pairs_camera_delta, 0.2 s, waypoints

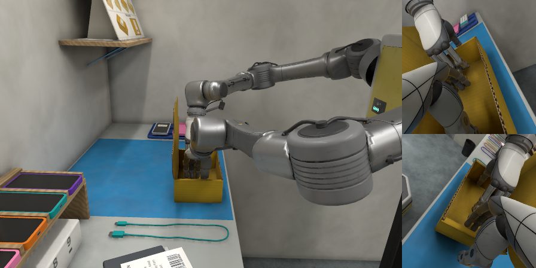R -9 87 1005, -2 85 53, -10 52 -85, 49, tips 13 18 134, 25 83 135, 6 82 135, -11 85 131. L -5 149 880, -3 94 34, 27 34 -90, 91, tips 10 2 134, 25 -105 135, 6 -104 135, -12 -105 131. Base. Camera 1316, 3 -94 -34

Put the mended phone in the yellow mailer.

R: position x=+0 y=+0 z=-1 grip=+21 thumb thumb_x=-2 thumb_y=-11 thumb_z=+0 index index_x=+0 index_y=+11 index_z=+0 middle middle_x=+0 middle_y=+14 middle_z=+0 ring ring_x=+0 ring_y=+11 ring_z=+0 | L: position x=+0 y=+0 z=+0 rotation rx=+0.0 ry=+0.1 rz=+0.0 grip=+1 thumb thumb_x=+0 thumb_y=+0 thumb_z=+0 index index_x=+0 index_y=+0 index_z=+0 middle middle_x=+0 middle_y=+0 middle_z=+0 ring ring_x=+0 ring_y=+0 ring_z=+0 | base forward=+0 left=+0 turn_left=+0.0
